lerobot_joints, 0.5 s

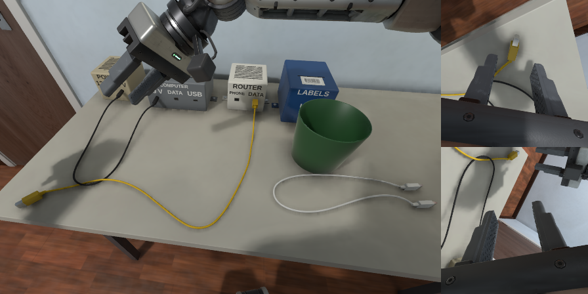R joints 105 25 -97 96 -46 43 -156, 424 96 1007, -7 79 -60, -50 50 71, 41. L joints 111 90 -108 117 99 -80 -31, 365 362 882, 14 -22 -97, 84 54 0, 40. Torso joints 315. Base. Head -9 47. Camera 118 -12 1187, 67 -11 -74, -16 -99 0
{"right_j1.pos": 104.8, "right_j2.pos": 25.4, "right_j3.pos": -96.8, "right_j4.pos": 95.7, "right_j5.pos": -46.5, "right_j6.pos": 42.6, "right_j7.pos": -156.4, "right_grip.pos": 37, "left_j1.pos": 111.3, "left_j2.pos": 89.8, "left_j3.pos": -108.2, "left_j4.pos": 116.7, "left_j5.pos": 99.0, "left_j6.pos": -79.7, "left_j7.pos": -30.8, "left_grip.pos": 36, "t1.pos": 315.0, "forward.pos": 0.0, "left.pos": 0.0, "turn_left.pos": 0.0, "pan.pos": -9.0, "tilt.pos": 47.4}

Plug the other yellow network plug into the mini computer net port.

{"right_j1.pos": 104.8, "right_j2.pos": 25.4, "right_j3.pos": -96.8, "right_j4.pos": 95.8, "right_j5.pos": -46.5, "right_j6.pos": 42.6, "right_j7.pos": -156.4, "right_grip.pos": 37, "left_j1.pos": 110.0, "left_j2.pos": 90.4, "left_j3.pos": -108.9, "left_j4.pos": 116.9, "left_j5.pos": 98.0, "left_j6.pos": -78.1, "left_j7.pos": -31.5, "left_grip.pos": 39, "t1.pos": 315.0, "forward.pos": 0.0, "left.pos": 0.0, "turn_left.pos": 0.0, "pan.pos": -9.0, "tilt.pos": 47.3}
